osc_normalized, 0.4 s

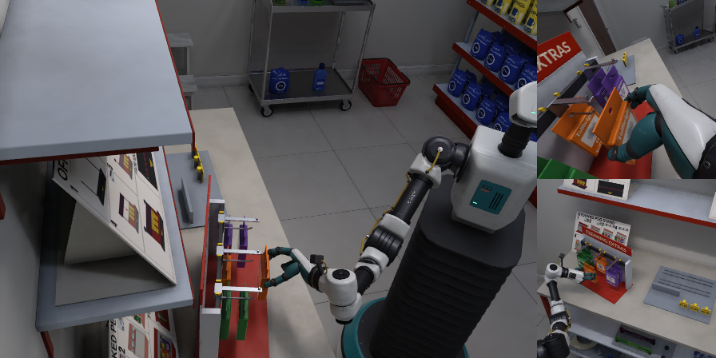R 550 -493 167, 35 -79 -51, -91 -42 2, 81, tips 15 -2 125, 24 94 126, 6 94 126, -10 43 56, -22 42 52. Base. Camera 1379 -210 1226, -71 -27 -65, -43 90 10

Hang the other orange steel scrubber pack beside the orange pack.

[0.017, -0.038, -0.004, 0.021, 0.005, -0.009, -0.39, 0.000, 0.000, 0.000, 0.000, 0.000, 0.000, 0.000, 0.000, 0.000, 0.002, 0.001, 0.006, 0.000, 0.000, 0.000, 0.000, 0.000, 0.000]
